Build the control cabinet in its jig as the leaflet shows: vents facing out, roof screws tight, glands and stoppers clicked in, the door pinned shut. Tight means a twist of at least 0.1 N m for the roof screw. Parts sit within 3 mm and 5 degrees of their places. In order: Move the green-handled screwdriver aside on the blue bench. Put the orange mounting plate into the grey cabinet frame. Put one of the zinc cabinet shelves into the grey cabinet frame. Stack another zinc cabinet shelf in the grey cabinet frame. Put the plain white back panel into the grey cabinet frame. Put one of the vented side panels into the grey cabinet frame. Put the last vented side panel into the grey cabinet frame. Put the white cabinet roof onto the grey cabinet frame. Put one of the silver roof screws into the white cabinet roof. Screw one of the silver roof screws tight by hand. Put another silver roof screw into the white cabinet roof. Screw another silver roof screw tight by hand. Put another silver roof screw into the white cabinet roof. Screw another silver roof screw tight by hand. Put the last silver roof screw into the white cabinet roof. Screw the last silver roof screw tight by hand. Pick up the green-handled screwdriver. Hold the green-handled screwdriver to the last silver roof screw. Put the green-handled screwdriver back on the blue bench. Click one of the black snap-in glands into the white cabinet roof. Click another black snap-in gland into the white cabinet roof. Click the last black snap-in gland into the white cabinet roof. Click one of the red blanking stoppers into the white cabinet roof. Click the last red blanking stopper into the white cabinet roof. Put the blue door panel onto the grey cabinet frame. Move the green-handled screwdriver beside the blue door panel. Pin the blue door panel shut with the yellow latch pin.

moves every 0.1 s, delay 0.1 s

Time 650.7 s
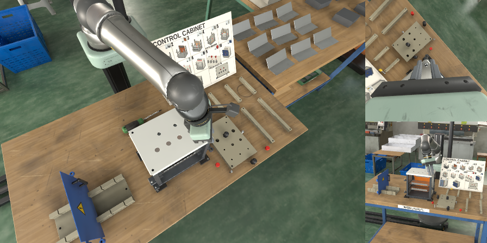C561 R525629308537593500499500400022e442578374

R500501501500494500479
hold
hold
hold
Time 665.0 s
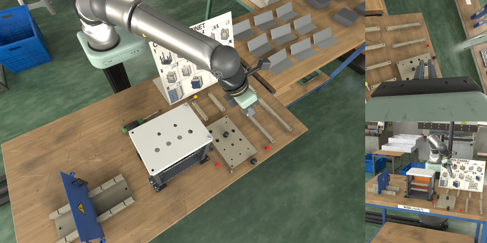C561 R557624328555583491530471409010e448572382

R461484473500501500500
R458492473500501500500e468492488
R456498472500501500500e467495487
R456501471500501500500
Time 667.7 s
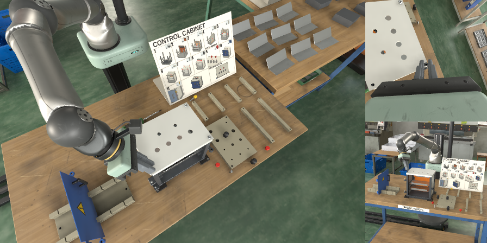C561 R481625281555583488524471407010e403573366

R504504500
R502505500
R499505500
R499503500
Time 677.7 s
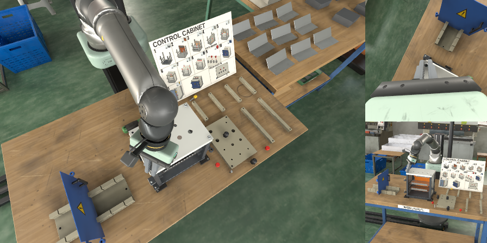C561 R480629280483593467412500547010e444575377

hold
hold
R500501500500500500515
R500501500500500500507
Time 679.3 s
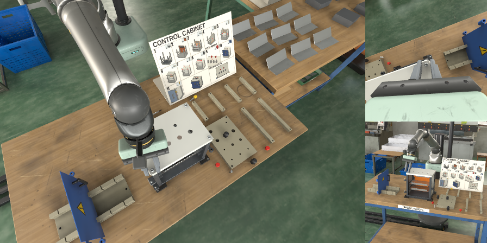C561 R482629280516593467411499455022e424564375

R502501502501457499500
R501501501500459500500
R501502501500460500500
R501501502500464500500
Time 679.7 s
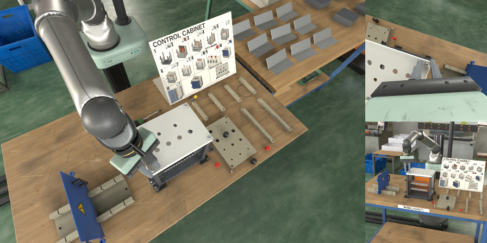C561 R482629280532593481450500414022e418570370

R500501501500470500500
R500501501500482500500
R501502501500494500479
R500500501
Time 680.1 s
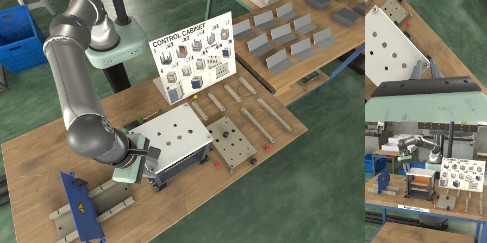C561 R483629281537593497492500400022e423584364

hold
hold
R499500500500502500500
R499500500500510500500
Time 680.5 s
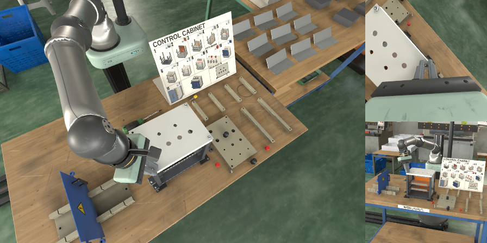C561 R483629281537593497492500400010e423584364

R499500499500518500500
R499500499500524500500
R499500499500527500500
R499500499501530500500
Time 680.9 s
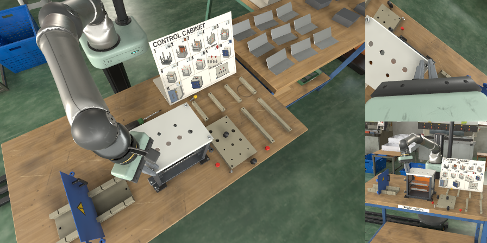C561 R483629280536593488468500405010e418575367

R499500499501532501500e504481512
R498500499500534501500
R498500499500535500500
R498500499500536500500
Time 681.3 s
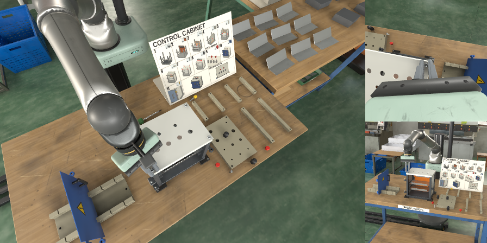C561 R482629280524593471423500436010e422564374

R498500500501536500500
R498500500501536500500
R498500500500535500500
R498500501500534500500
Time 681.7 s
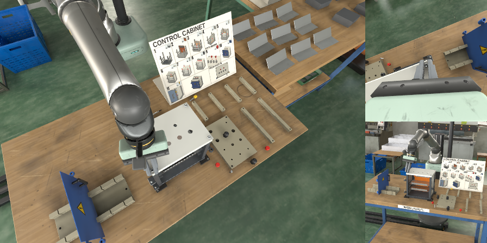C561 R481629279508593464402500479010e430564377

R498500501500532500500
R498500501500530500500
R498500501500528500500
R499500501500526500500
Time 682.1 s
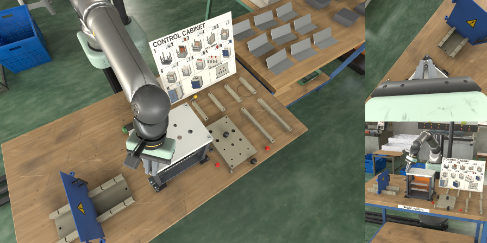C561 R480629279487593465406500534010e442573377

R499500501500522500500
R499500501500513500500
hold
hold
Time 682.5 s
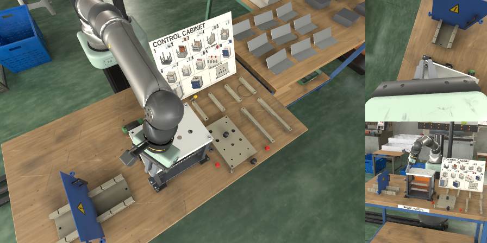C561 R480629280478593469418500557010e446581375

R500500501500500500514
R500500501500500500507
R501499500500497500500
R501500499500486500504
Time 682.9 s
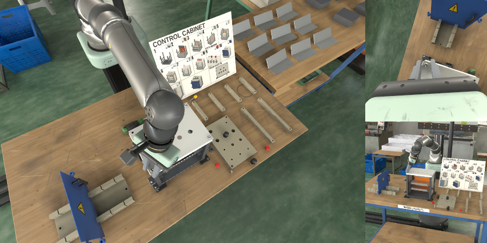C561 R480629280478593469418500557017e446581375

R501499499500474500500
R501498500501466499500
R502499499501462499500
R502499499500460500500
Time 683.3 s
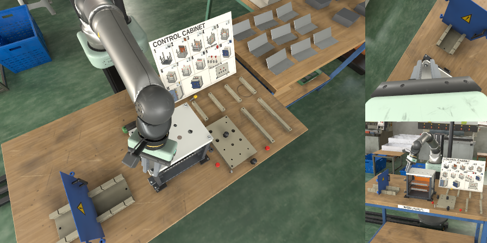C561 R480629280490593464403500526021e440570378

R503499501500458500500e467486495
R503500501500456499500
R501500500500455499500
R502500501500455500500
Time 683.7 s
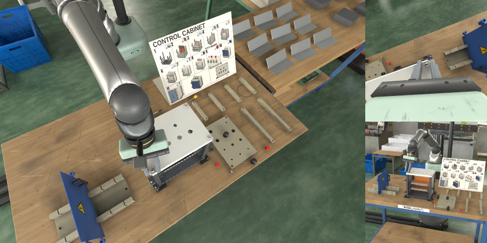C561 R482629280514593465407500463021e427563377

R502501502500456500500
R501501501500458500500
R501501502500461500500
R501501502500464500500
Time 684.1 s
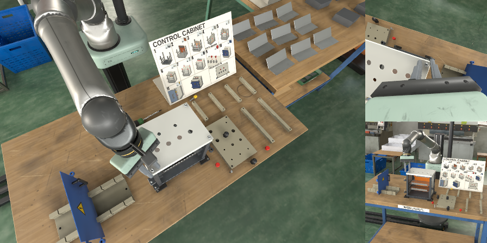C561 R482629280532593481450500413021e418570369

R500501501500469500500
R500501501500482500500
R501501501500494500479
hold
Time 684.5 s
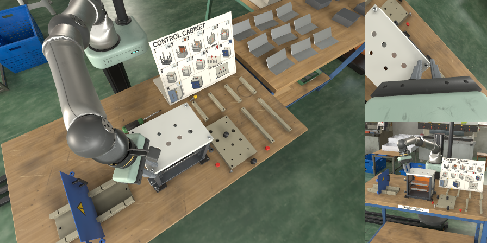C561 R482629281537593497491500400021e422583364

hold
R500501500
R500501500501502500500
R500501499501510500500
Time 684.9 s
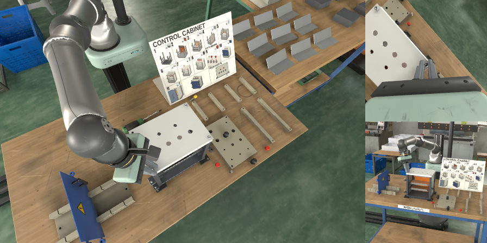C561 R482629281537593497492500400010e422584364

R500501499500519500500
R500501499500524500500
R500501499500527500500
R499501499500530500500
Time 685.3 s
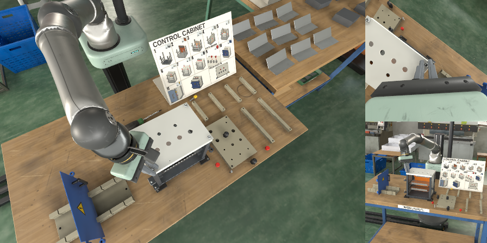C561 R482629280536593488468500405010e418575367

R499501499501532500500
R499501499501533500500
R499501499501534500500
R499501499501535500500e518492511
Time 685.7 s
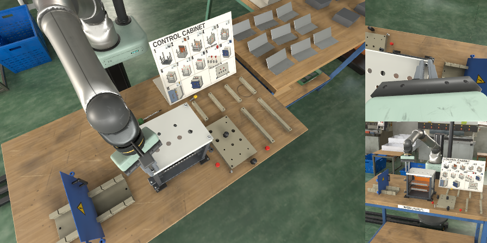C561 R482629280524593471423500436010e422564375

R498501499501536500500
R498501499500536500500
R498501500500535500500
R498501500500534500500
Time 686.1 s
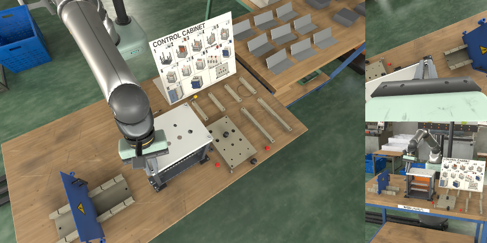C561 R481629279505593463401500486010e433564378

R498501500501533500500
R498501500501531500500
R498501500500528500500
R499501501500525500500
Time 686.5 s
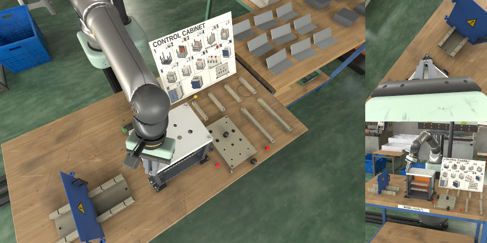C561 R480629279489593465404500529010e440570378

R499501500500522500500
R499501500500513500500
R500501500500504500500
hold
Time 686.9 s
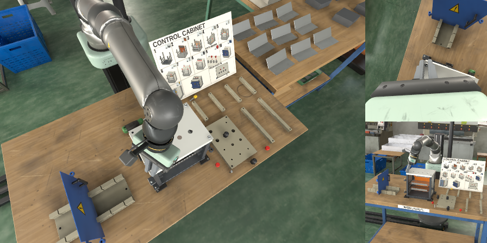C561 R480629280479593469418500557010e446582375

R500501500
R500501500500500500514
R500501500500500500507
hold
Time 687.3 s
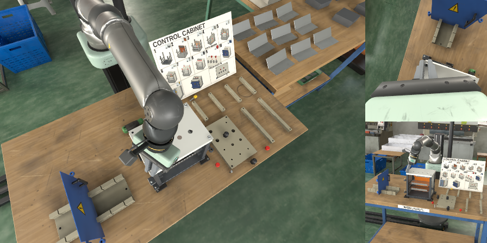C561 R480629280479593469418500557019e446582375

hold
R500499500500497500505
R501499499500486500500
R501499500500474500500
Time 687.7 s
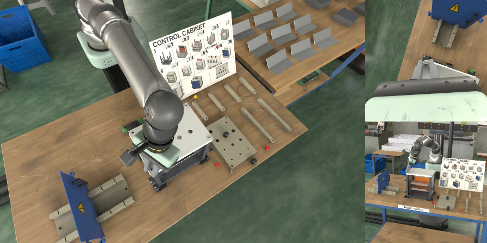C561 R480629280479593469417500556022e446581375

R501499500500467500500
R502499500500463500500
R502499500500460500500e469479499
R502499500500457500500
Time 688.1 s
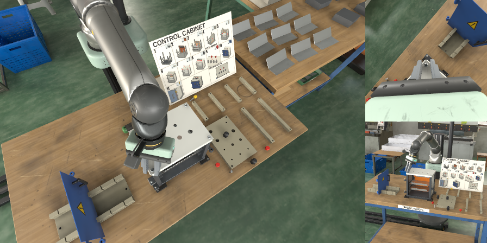C561 R481629279495593463401500512022e438566379

R502499500500455499500
R503500501501455499500
R502500501500456500500
R502501501500456500500
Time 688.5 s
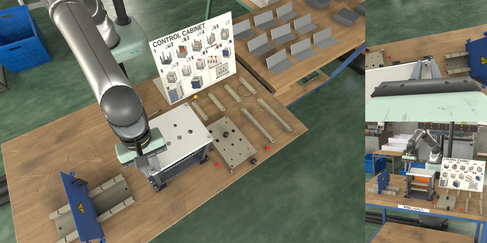C561 R482629280520593468415500447022e423564375

R502500502500458500500
R500501502500461500500
R500502502500464500500
R501502501500469500500
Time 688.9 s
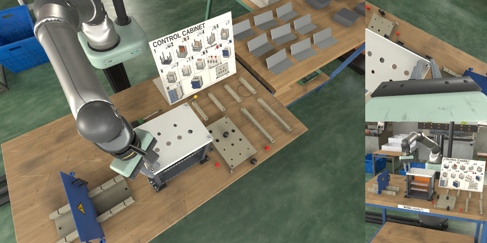C561 R482629281535593486463500407022e418574368

R501501501500482500500
R500501501500494500479
hold
hold
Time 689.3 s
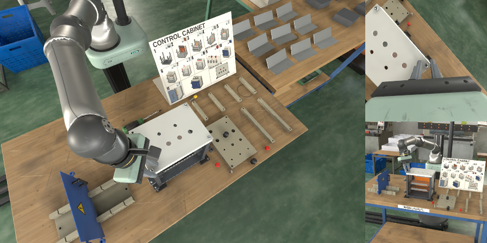C561 R482629281537593497492500400011e422584364

hold
R500501500501502500500
R500501500501510500500
R500501499500519500500
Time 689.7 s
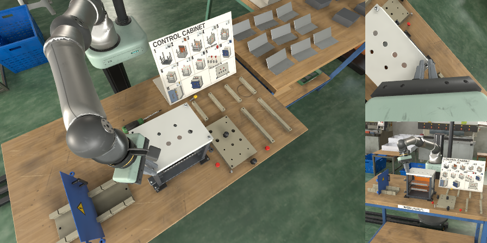C561 R482629281537593496489500401009e421582365

R500501499500524500500
R500501499500527500500
R500501499500530500500
R500501499501532500500
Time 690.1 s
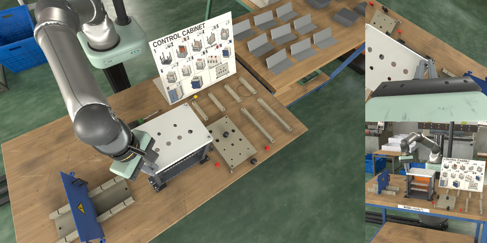C561 R482629280533592482453500412009e418569370

R499501499501533500500
R499501499501534500500e514487512
R499501499501536500500
R499501499500536500500
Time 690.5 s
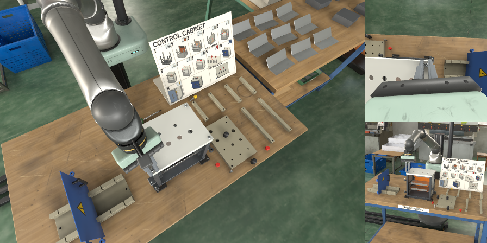C561 R482629280522593469419500441009e422564374

R498501499500536500500
R498501500500535500500
R498501500500534500500
R498501500501533500500
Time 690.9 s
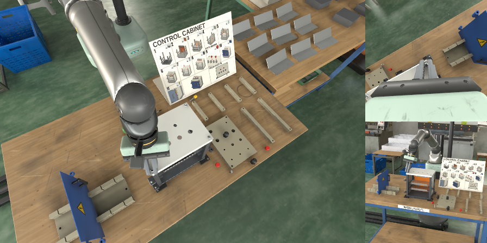C561 R481629279503593462400500492009e433564379

R498501500501530500500
R498501500500528500500
R499501501499526500500
R499501500500522500500
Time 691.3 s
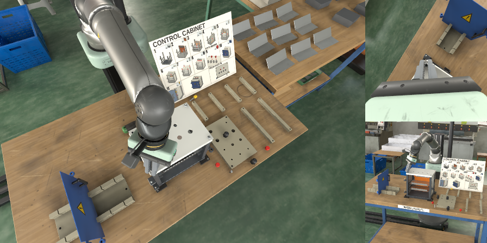C561 R480629280486593466408500538009e443573378

R499501500500513500500
hold
R500501500
hold
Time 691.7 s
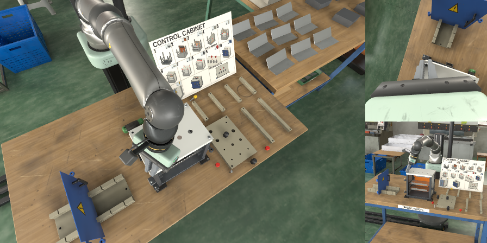C561 R480629280479593469418500557009e446582375

R500501500500500500514
R500501500500500500507
R500500500500497500500
R501499500500486500505
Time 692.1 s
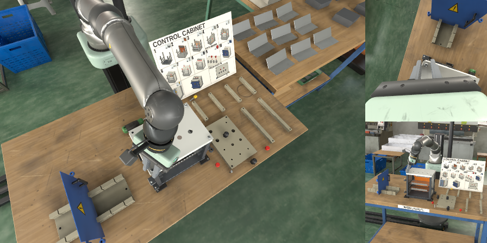C561 R480630280479593469418500557016e446580376

R502498499500474500500
R501498499500467500500
R502499500501463500500e471472502
R502499500501459499500
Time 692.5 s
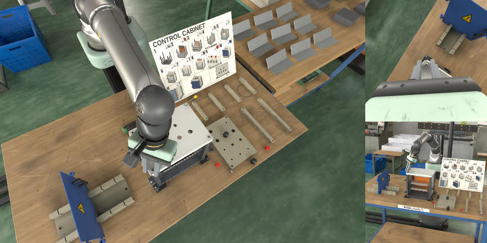C561 R480629279490593464404500526022e441570379

R502499500500457499500
R503500501500456500500
R503500501500455500500
R501501501500455500500
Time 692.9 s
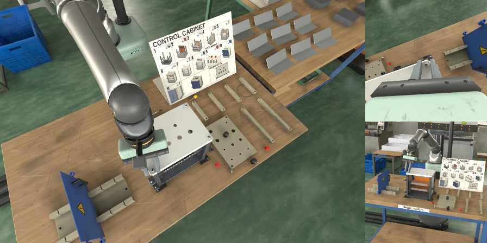C561 R482629280514593465407500463022e427563377

R501501501500456500500
R502500501500458499500
R501501502501461499500
R500501502500465500500
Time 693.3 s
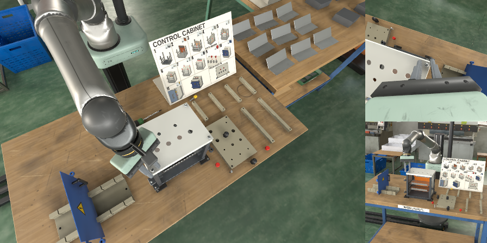C561 R483629280532593481450500413022e418570369

R501501501500470500500
R501501501500482500500
R500502500500494500479
hold
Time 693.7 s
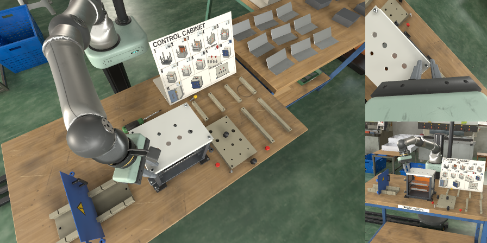C561 R483629281538593497491500400022e422583364

hold
hold
R500501500500501500500
R500501500500509500500
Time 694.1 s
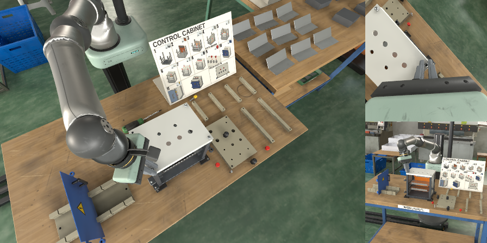C561 R482629281538593497492500400009e422584364

R500501499500519500500
R500501499500525501500
R500501499501527501500
R500501499501529500500
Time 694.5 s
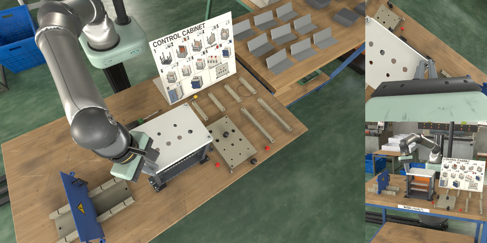C561 R482629280535593487467500405009e418575367

R499501499500531500500
R499501499500533500500
R499501499501535500500
R499501499501536500500
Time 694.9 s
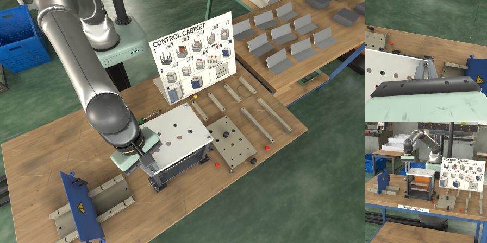C561 R482629280526593472428500431009e421565373

R499501499500536500500e520496510
R498501499500536500500
R498501500500535500500
R498501500500534500500
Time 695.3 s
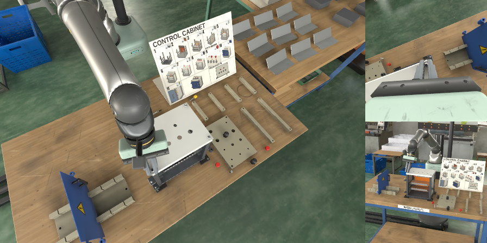C561 R481629279508593463402500479009e430563378

R498501500500532500500
R498501500500530500500
R498501501500528500500
R499501501500526500500
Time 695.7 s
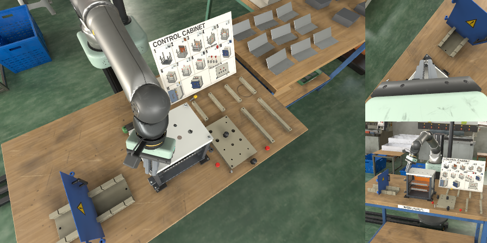C561 R480629280487593464406500533009e442572378

R499501501501522500500
R499501500501513500500
hold
R500501500
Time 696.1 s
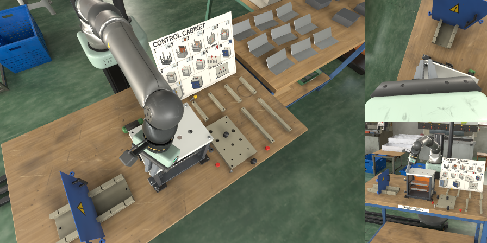C561 R480629280479593470418500557009e446582375

hold
R500501500500500500514
R500501500500500500507
hold
